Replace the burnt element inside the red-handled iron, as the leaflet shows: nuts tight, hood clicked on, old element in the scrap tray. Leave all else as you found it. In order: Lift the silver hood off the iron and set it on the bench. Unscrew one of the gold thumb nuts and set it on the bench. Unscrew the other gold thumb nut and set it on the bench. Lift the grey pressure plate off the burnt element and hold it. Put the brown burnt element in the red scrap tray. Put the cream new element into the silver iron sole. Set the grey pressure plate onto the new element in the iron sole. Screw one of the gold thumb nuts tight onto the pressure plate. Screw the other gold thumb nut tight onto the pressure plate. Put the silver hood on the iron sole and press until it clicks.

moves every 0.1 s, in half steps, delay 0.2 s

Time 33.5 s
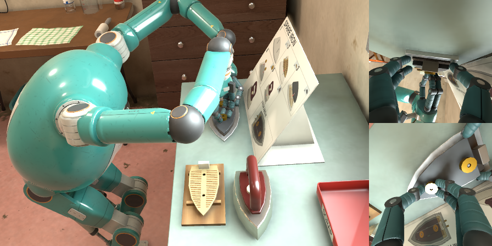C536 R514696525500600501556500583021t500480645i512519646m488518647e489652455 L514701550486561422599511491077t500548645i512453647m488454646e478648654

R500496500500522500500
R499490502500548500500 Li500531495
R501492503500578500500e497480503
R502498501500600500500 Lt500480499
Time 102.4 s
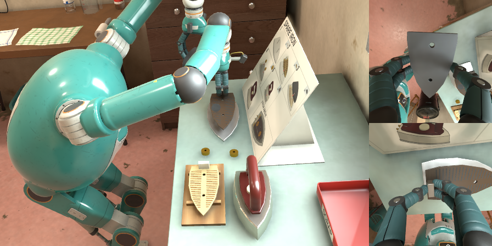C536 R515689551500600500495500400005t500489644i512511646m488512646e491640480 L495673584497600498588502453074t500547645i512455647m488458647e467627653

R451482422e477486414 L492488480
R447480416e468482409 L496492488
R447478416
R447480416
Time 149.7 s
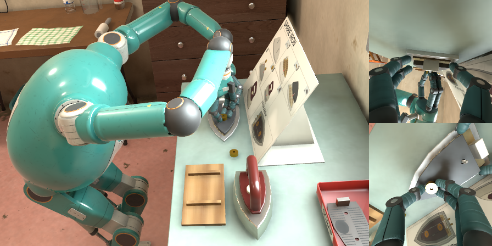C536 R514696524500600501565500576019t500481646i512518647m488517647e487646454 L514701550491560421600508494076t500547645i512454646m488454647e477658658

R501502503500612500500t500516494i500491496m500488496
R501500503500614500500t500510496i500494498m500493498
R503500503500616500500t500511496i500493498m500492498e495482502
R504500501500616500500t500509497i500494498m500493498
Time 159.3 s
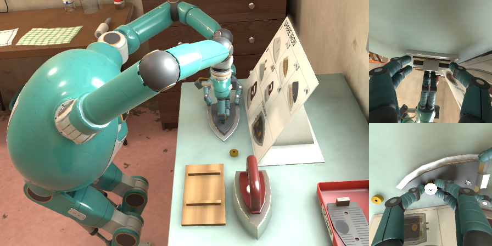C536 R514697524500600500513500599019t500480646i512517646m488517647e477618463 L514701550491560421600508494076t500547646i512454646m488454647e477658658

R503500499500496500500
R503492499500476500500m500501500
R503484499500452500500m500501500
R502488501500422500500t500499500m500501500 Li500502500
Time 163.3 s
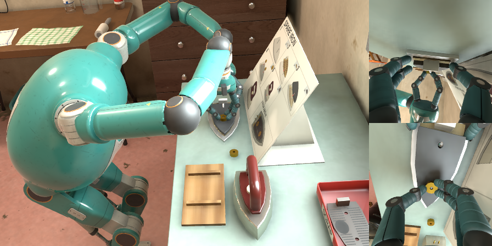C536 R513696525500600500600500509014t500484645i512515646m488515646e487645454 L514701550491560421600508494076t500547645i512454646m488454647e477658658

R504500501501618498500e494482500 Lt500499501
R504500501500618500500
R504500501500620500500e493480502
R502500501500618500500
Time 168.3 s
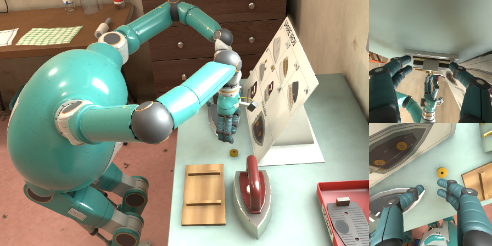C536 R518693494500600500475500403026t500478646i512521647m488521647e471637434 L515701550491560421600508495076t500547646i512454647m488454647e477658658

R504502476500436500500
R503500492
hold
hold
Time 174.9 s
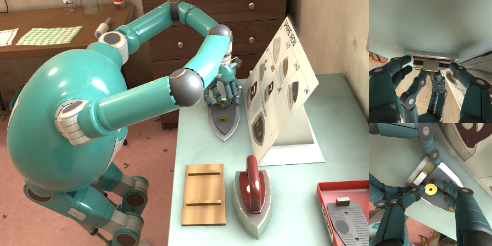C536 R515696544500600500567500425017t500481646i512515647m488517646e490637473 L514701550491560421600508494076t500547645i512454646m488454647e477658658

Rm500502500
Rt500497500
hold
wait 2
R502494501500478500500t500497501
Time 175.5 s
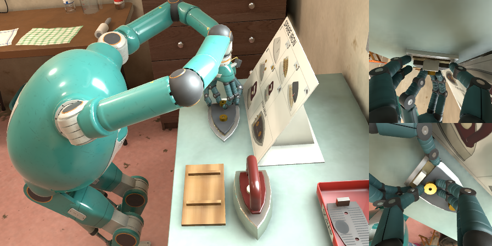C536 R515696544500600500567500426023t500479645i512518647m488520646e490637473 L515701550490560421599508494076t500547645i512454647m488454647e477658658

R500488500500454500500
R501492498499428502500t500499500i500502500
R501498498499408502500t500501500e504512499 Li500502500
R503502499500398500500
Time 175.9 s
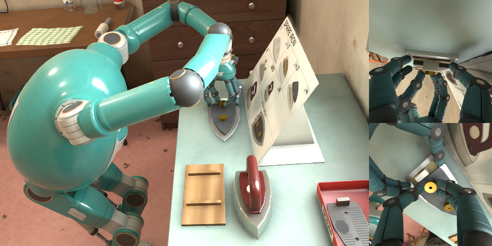C536 R515694544500600500587500451025t500477646i512519647m488520646e490638473 L514701550490560421599508494076t500547645i512454647m488454647e477658658

R502500501500394500500
R501502498500394500500
R501504498500396500500m500501500e503512497
R503506497500396500500
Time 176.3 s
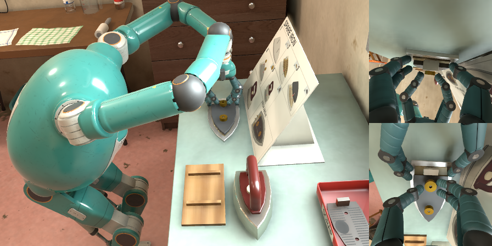C536 R515694544500600500597500526025t500478646i512520647m488520646e491642473 L514701550491560421599508494076t500547645i512454647m488454647e477658658

R503508499500402500500t500505500i500496500m500496500
R502508501500442500500i500495500 Li500501500
R502506501498484499500t500506500i500495500m500495500
R502506501498504499500t500501500i500501500m500495500
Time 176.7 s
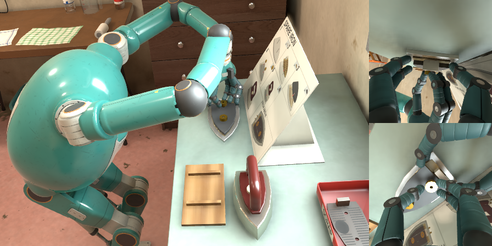C536 R515695544501600500562499578020t500481646i512518646m488518646e492645472 L514701550491560421600508494076t500547645i512454647m488454647e477658658

R500506500499516502500m500495500
R500506500499554502500t500505498i500498499m500499499
R502504501500594500500t500510496i500494499m500496498e496484501
R502504501500614500500t500515494i500491498m500492496
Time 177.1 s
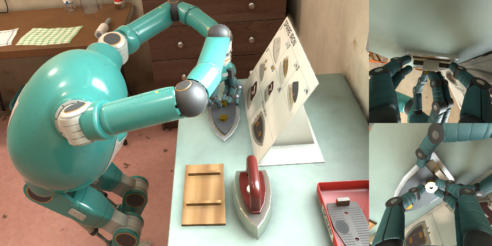C536 R515695544500600500575500567017t500481646i512517646m488515647e492645472 L514701550491560421600508494076t500547645i512454647m488454647e477658658

R502502501500618500500t500516494i500490497m500490496
R504502501500618500500t500515494e494480504
R504502501500616500500
R504502501500618500500
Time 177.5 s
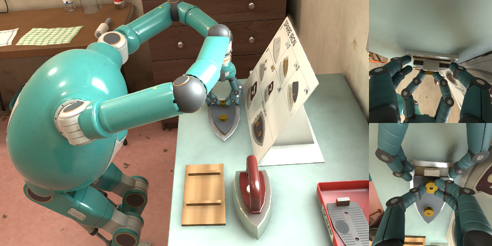C536 R515696544500600499599500487015t500483645i512516646m488514646e491641473 L514701550491560421600508494076t500547645i512454647m488454647e477658658

R504502501500618500500e492478504
R504502499500616500500
R506502500500616500500
R506502500500618500500 Li500501500
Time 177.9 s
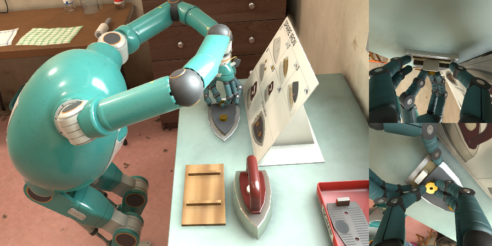C536 R515696544500600499553500415015t500483645i512516646m488514646e490636474 L514701550491560421600508494076t500547645i512454647m488454647e477658658

R506502500500618500500e490478503
R505502498500616500500
R505502498500616500500
R505502498500618500500e488474504
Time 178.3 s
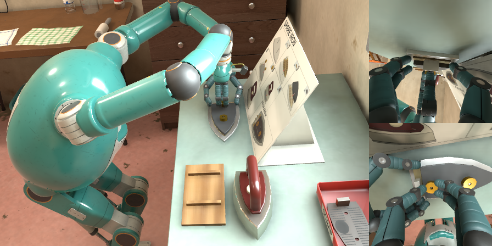C536 R515695545499600500480500402014t500484645i512516646m488515646e488633475 L514701550491560421600508494076t500547646i512454646m488454647e477658658

R503502497500618500500
R503502497500618500500
R503502497500616500500
R501500496500616500500e485470512
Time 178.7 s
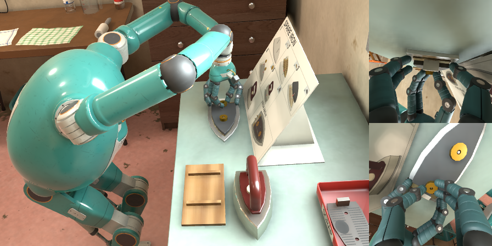C536 R515696544500600501407500463014t500484645i512516646m488515646e486627476 L515701550491560421600508494076t500547646i512454646m488454647e477658658

R501502498499616502500
R501502498499616502500
R499500497500616500500
R498502499500616500500e480468516
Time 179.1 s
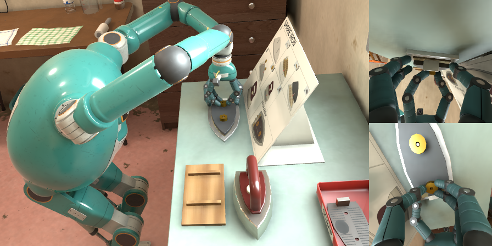C536 R516696544500600500412500547014t500484645i512516646m488515646e483622478 L515701550491560421600508494076t500547645i512454646m488454647e477658658

R500502500500616500500
R500502500500616500500
R498502499500608500500t500511496i500492498m500493498
R499500502500570500500t500504499i500497499m500498499
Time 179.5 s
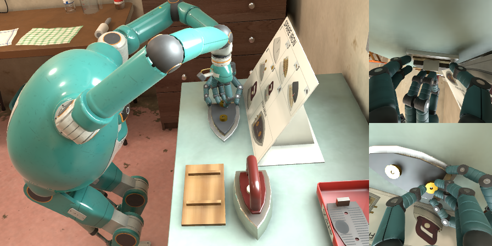C536 R515696543501600500480500598014t500484645i512516646m488514646e478615482 L514701550491560421600508494076t500547645i512454646m488454647e477658658

R499500502499530502500t500499500i500501500m500501500
Rt500498500i500502500m500502500 Li500501501
Rt500497500i500503500m500503500
Li500501501
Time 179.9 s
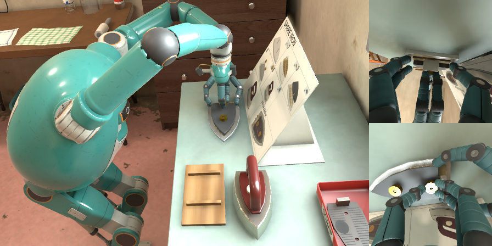C536 R515696544500600500513500599017t500482646i512517646m488516646e477613484 L514701550491560421600508494076t500547645i512454646m488454647e477658658

Ri500502500
R502500501500496500500
R503496499500476500500i500502500
R503492499500452500500i500502500e514520479
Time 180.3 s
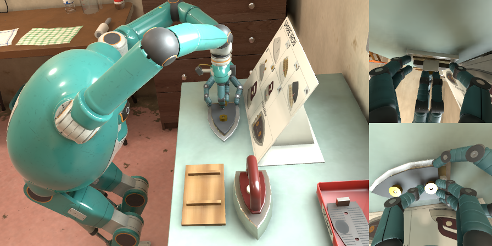C536 R515696544500600500512500599022t500479646i512518646m488518646e477613484 L514701550490560421599508494076t500547645i512454647m488454647e477658658

R504494499500422500500i500500501e525536471
R504498499500400500500i500499500e529544470
R504500499500390500500i500499500m500501500 Li500501500
R504502501500388500500t500499500i500501500
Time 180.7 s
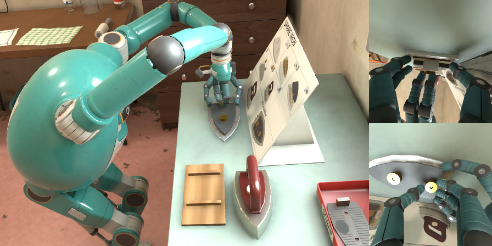C536 R515694544500600500459500591023t500479646i512520646m488518646e481620478 L515701550490560421599508494076t500547645i512454647m488454647e477658658

R504500501500388500500m500502500
R502502501500388500500
R501502503500388500500 Li500501500
R501502503500388500500
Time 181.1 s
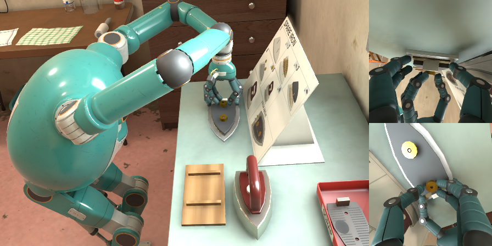C536 R516694544500600500408500539024t500479646i512520646m488520646e484625476 L514701550490560421599508494076t500547645i512454647m488454647e477658658

R502502501500388500500e510520497
R502502501500388500500
R499500502500388500500 Li500501500
R501500503500388500500
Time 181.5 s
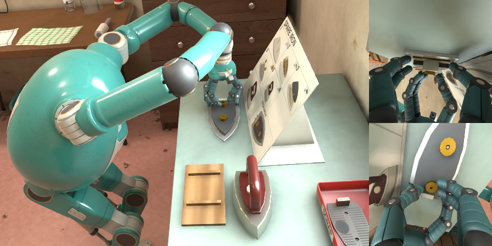C536 R516694544500600500410500457025t500478646i512520646m488520646e487630475 L515701550491560421600508494076t500547645i512454647m488454647e477658658

R500502500500386500500
R500502500500386500500e507516498
R500502500500388500500
R500502500500388500500e504508501
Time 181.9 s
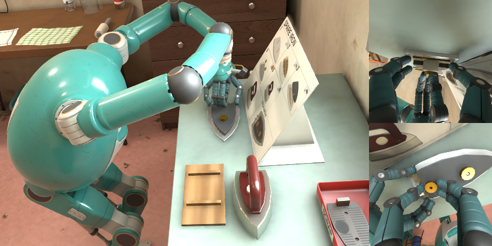C536 R515694544499600500473500404025t500478646i512520646m488520646e489636474 L515701550491560421600508494076t500547645i512454647m488454647e477658658

R500502500500388500500
R500500500500388500500
R501502498498388499500e504512499
R500500500500388500500
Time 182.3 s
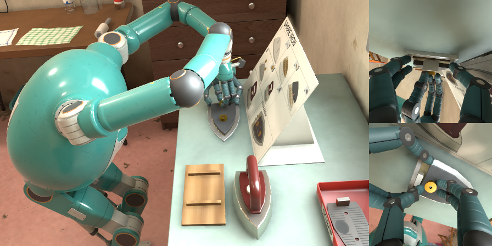C536 R515694544500600500563500422025t500478646i512520646m488520646e490639473 L514701550491560421600508494076t500547645i512454646m488454647e477658658

R501500498500388500500 Lt500500501
R503502499500386500500
R503502499500386500500e504514499
R503504499499388502500 Li500502500
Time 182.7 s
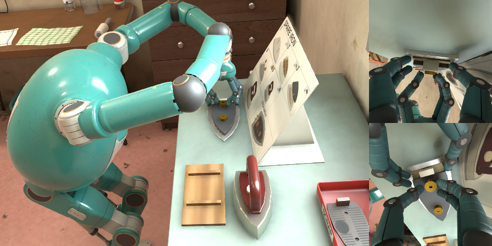C536 R515694544500600500599500485025t500478646i512520646m488520646e491642473 L515701550491560421600508494076t500547646i512454646m488454647e477658658

R503506499500388500500
R503508499500396500500t500505499i500497500m500497500 Lt500501500
R503506499500438500500t500506500i500496501m500496501
R502508501
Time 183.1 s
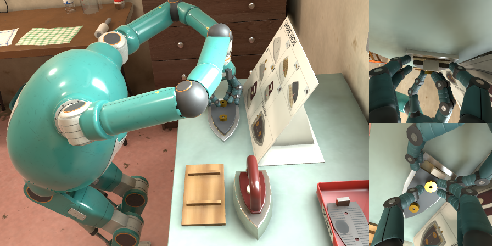C536 R515695544501600500577499564024t500478646i512520646m488520646e492645472 L514701550491560421600508495076t500547646i512454646m488454647e477658658

R500506500498502499500t500499500i500502500m500495500
R500506500497516501500m500494499
R502506501499554502500t500499499i500502500m500497499e497490501
R501506503500594500500t500508498i500496500m500496499 Lt500500499
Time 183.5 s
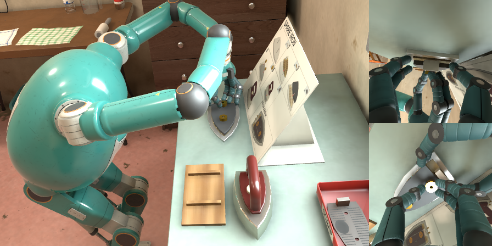C536 R515695544501600500567499575019t500481646i512518646m488516647e493647472 L514701550491560421600508494076t500547646i512454646m488454647e477658658

R502504501500614500500t500513496i500493499m500493497
R502502501500618500500t500516494i500490497m500489496e494480500 Li500501501
R502502501500618500500
R504502501500618500500 Lt500499501
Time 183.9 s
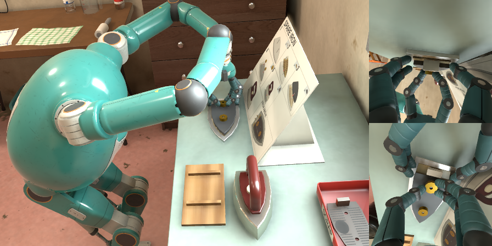C536 R515696544500600500600500505015t500483645i512516646m488514646e492643473 L514701550490560421599508494076t500548645i512454646m488454647e477658658

R504502501500618500500i500490497
R504502501500616500500e494480504
R504502501500616500500
R504502499500618500500
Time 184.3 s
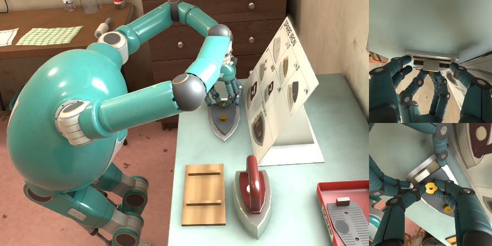C536 R515696544500600499575500434015t500483645i512516646m488514646e491641473 L514701550490560421599508494076t500547645i512454647m488454647e477658657

R504502499500616500500
R506502500501616498500e491478501 Li500501500
R507502498500618500500 Li500500499
R505502498500618500500 Li500500499
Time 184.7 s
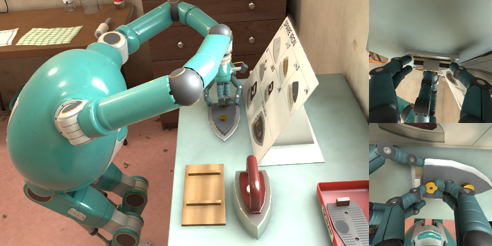C536 R515695545500600500487500401014t500484645i512516646m488514646e489636474 L514701550490560421599508494076t500547645i512454647m488454647e477658658

R505504498500618500500e492478506 Lt500498501i500499500
R503502497500616500500
R503500497500616500500 Li500500501
R503502497500618500500e487474506
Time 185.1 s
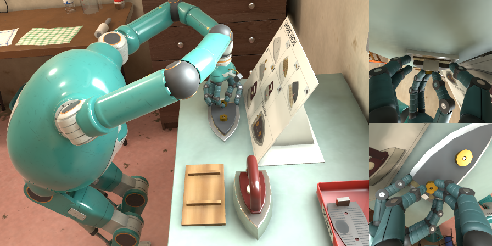C536 R515696544500600501416500446015t500483645i512516646m488514646e487631475 L515701550491560421600508494076t500547646i512454646m488454647e477658658

R503502497500616500500
R501500496500616500500 Lt500499500
R501500498500616500500t500513495i500489496m500490496e485470512
R501502498499616502500
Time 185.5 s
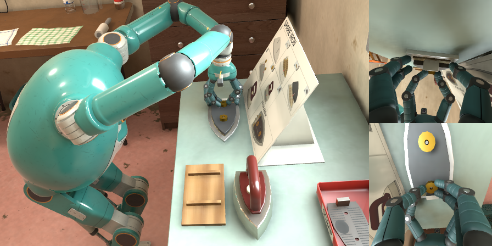C536 R516696544500600501402500520014t500483645i512516646m488514646e485627476 L515701550491560421600508494076t500547646i512454647m488454647e477658658

R500500500500616500500
R501500503501618498500 Lt500499500
R507500505503620499500i500497498m500489496e481470519
R508500503503612499500t500508497m500491497
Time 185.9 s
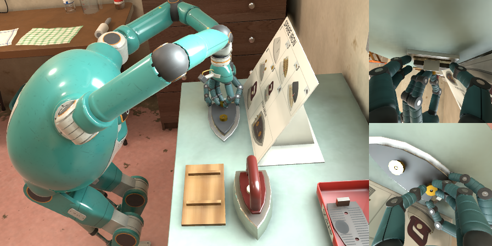C536 R514696543500600499461501592011t500485645i512507643m488517647e481620479 L515701550491560421600508494078t500549646i512455647m488454647e477658658

R508500501501572498500t500502499i500502501m500496499 Lt500496500
R507500498501532498500t500499500i500502501m500499500 Li500499500
Rt500497500i500503501m500500499
R507502498t500496500i500505501m500501500 Lt500495500
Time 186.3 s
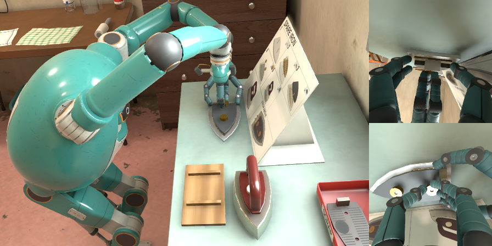C536 R514696544500600500516500599013t500484645i512507643m488520647e478615482 L515701550491560421600508494078t500549645i512455647m488454647e477658658

R507502498500500500500
Ri500504501m500501500 Lt500494500i500498500
Ri500504501
Ri500504501
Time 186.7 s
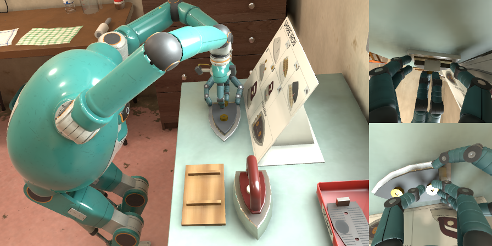C536 R515695544500600500517500599018t500480645i512510643m488521647e478615481 L515701550491560421600508494078t500549645i512454647m488454647e477658658

R504500499500492500500m500500499
R506496500500470500500i500503501 Lt500494501
R508494501500444500500
R506496500500414500500m500499500 Lt500494501
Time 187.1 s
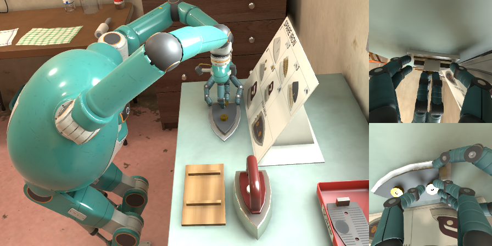C536 R515695544500600500512500599020t500480645i512513643m488522647e479616481 L515701550491560421600508495077t500548645i512454646m488454647e477658658

R504498501500394500500
R502500501500388500500i500501500 Lt500494500
R502502501500386500500 Lt500494500
R502502501500384500500t500499500i500502501e513522492 Li500500501
